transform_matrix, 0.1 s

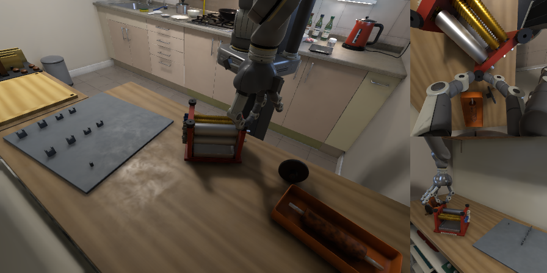R 386 378 163, 1 0 -100, -99 -15 -1, 17, tips 0 -21 175, 30 127 155, 0 20 177, -30 126 156. Base. Camera 745 682 480, -45 -62 -65, -84 54 7
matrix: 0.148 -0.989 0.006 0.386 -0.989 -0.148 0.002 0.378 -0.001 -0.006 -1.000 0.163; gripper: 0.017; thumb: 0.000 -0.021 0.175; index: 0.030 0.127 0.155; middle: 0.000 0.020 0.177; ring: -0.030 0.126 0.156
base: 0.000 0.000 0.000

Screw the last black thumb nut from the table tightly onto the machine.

matrix: -0.200 -0.980 -0.002 0.385 -0.980 0.200 0.002 0.378 -0.002 0.002 -1.000 0.164; gripper: 0.003; thumb: 0.000 0.005 0.163; middle: 0.000 -0.019 0.156
